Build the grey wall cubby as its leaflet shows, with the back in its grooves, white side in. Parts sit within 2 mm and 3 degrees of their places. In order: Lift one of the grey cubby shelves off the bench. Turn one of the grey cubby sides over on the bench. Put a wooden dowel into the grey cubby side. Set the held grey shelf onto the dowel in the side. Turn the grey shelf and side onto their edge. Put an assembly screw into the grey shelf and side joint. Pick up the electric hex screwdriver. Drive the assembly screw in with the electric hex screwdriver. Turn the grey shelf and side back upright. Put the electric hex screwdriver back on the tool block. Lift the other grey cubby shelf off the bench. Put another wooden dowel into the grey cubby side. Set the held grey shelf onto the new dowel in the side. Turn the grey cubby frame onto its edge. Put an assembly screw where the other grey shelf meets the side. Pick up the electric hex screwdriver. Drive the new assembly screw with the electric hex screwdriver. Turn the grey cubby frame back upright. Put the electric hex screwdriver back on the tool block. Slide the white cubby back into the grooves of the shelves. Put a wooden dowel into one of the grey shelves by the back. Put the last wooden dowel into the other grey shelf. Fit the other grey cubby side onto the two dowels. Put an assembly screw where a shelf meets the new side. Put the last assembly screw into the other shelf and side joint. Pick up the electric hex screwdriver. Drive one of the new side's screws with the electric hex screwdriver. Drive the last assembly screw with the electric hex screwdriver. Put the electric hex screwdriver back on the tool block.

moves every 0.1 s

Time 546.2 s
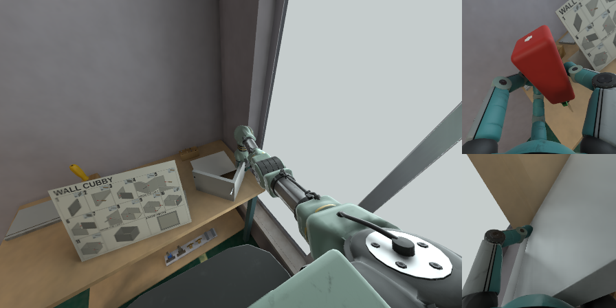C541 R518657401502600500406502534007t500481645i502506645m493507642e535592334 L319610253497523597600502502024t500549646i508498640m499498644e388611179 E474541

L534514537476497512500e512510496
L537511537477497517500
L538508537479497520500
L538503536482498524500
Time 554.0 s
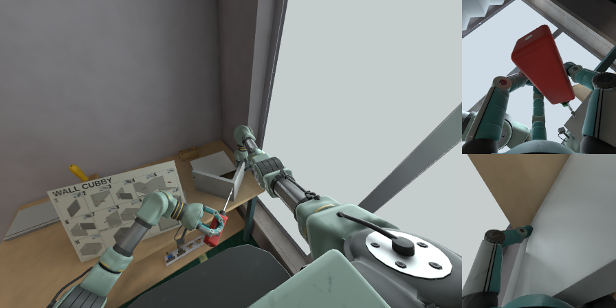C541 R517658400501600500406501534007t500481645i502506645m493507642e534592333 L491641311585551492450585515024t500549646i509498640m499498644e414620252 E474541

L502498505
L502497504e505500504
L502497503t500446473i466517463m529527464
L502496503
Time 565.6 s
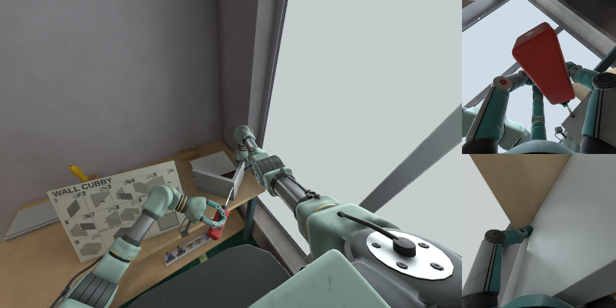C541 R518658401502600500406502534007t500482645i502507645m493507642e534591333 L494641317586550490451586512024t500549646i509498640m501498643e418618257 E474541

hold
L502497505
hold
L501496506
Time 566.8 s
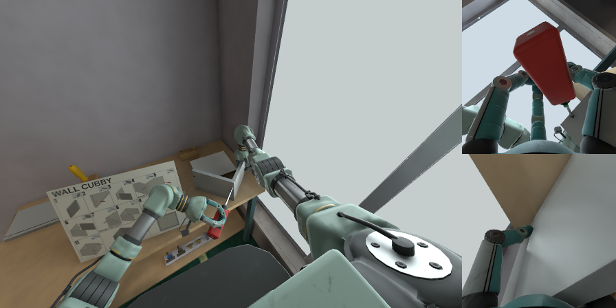C541 R518658400501600500406501534007t500482645i502507645m493507642e534592332 L494641318586550490451587512025t500549646i509498640m501498643e419618258 E474541

L502496505
hold
L501496505
L501496505
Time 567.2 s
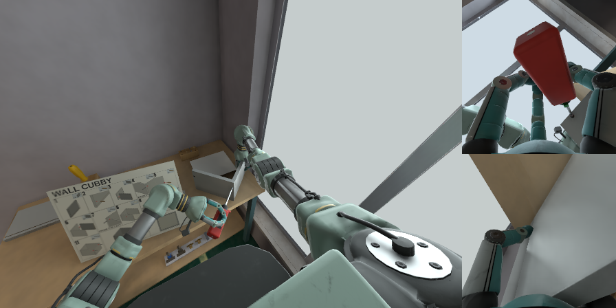C541 R518658400501600500406501534007t500482645i502507645m493507642e534592332 L494641318586550490451587512025t500549646i509498640m501498643e419618258 E474541

L501496505
L502496505
hold
L502496505
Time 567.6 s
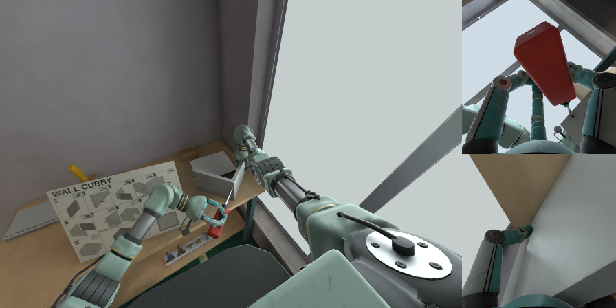C541 R518658400501600500406501534007t500482645i502507645m493507642e534592332 L494641318586549490452587512025t500549646i509498640m501498643e419618258 E474541

L501496505
R499512489 L501496505
hold
hold
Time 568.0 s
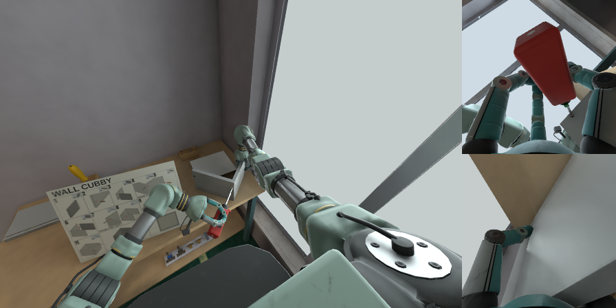C541 R518658400501600500406501533007t500482645i502507645m493507642e534592332 L494641318586549490452587511025t500549646i509498640m501498643e419618258 E474541

hold
hold
hold
L501497504
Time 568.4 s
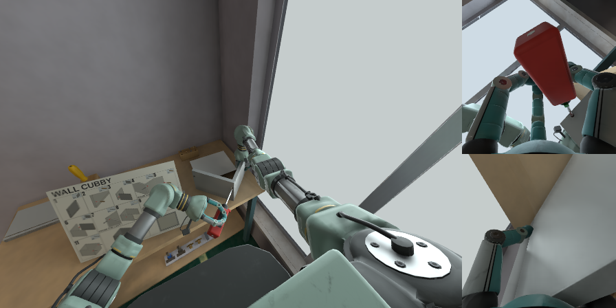C541 R518658400501600500406501533007t500482645i502507645m493507642e534593332 L494641318586549490452587512024t500549646i509497640m501498643e419618258 E474541

R498513489 L501497504
L501497505
hold
R498512488
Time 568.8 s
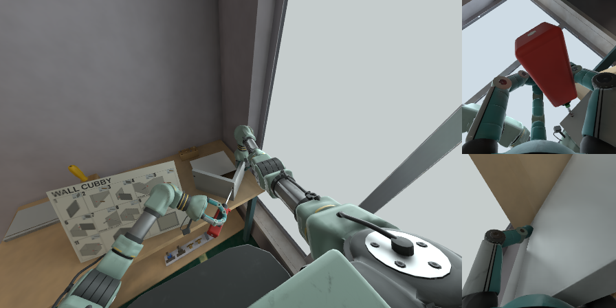C541 R518658400501600500406501533007t500482645i502507645m493507642e534593332 L494641319587549490452587512024t500549646i509497640m501498642e420618259 E474541

L501496505
R497513487
L501496506
hold
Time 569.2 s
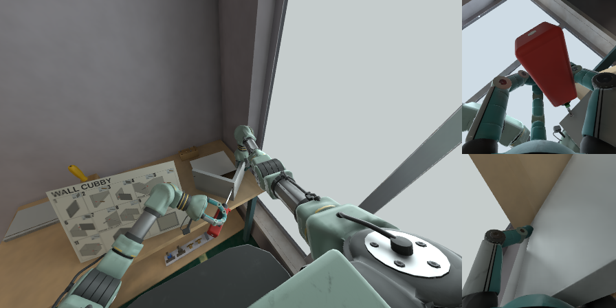C541 R518658400501600500406501533007t500482645i501507645m493507643e534593331 L494641319587549490452587511025t500549646i510497640m501498642e420618259 E474541

R497513486i462472444 L501496506
L502496506
R496513486 L502496506
R496513485 L502496507m536523448
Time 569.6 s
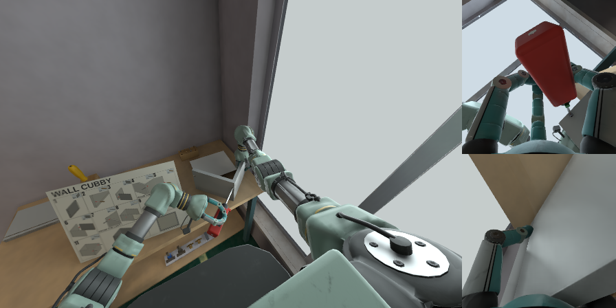C541 R518657400501600500406501533007t500482645i501507645m493507643e535594331 L495641319587549490452587511025t500549646i510498640m502498642e420618259 E474541

hold
hold
R495513485 L502495507
L502495507
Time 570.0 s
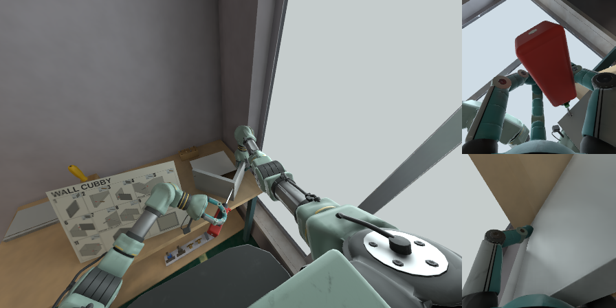C541 R518657399500600501406500533008t500482645i501507645m493507643e535595330 L495641320587549490452587511026t500549646i511498640m502498642e420617259 E474541

R495513484 L502495507
L502495507
L502495507
R494513484 L502495508m535524449
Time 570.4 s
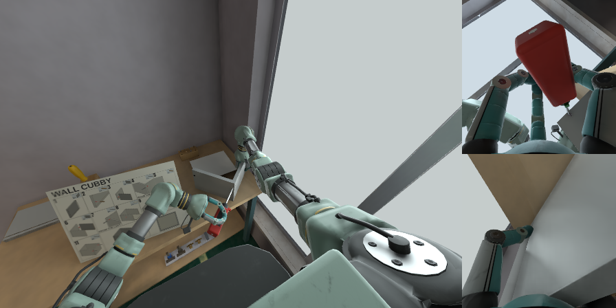C541 R518657399500600501406500533008t500482645i501507645m492507643e535596330 L495641320587549490452587511026t500549646i511498640m502498642e420617259 E474541

hold
R494513484 L503495508
R494513484 L503495508
R494513484
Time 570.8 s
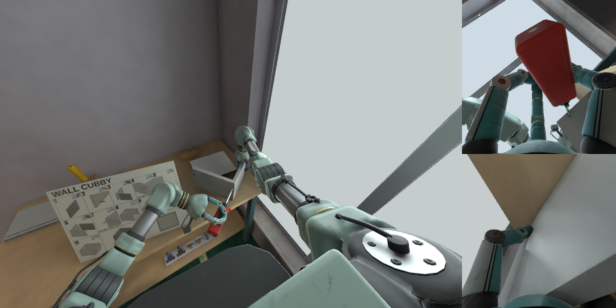C541 R518657399500600501406500533008t500482645i500507644m492507643e535597330 L495642320587549490452587510027t500549646i512498640m503498641e421617260 E474541

L503494509
R493513483 L503494509m534523450
L503494510
R493513483
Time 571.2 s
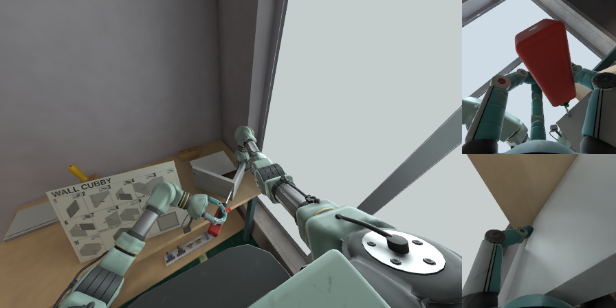C541 R518657399500600501406500533008t500482645i499507644m491507643e535597329 L495642321587549490452587510028t500549646i512498640m504498641e421617260 E474541

R493513483 L504493510i462517462
R493513483 L504493510
R493513483 L504493511
R493513483m540475453
R493513483
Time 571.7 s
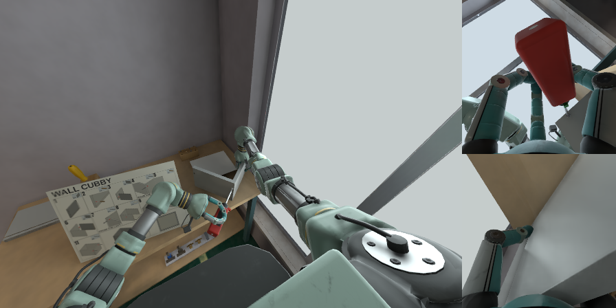C541 R518657398501600501406500533009t500482645i499507644m490507643e535598329 L495642321586549490451587509029t500549646i513498640m505498641e421617260 E474541

R493513483 L505492511
hold
hold
hold
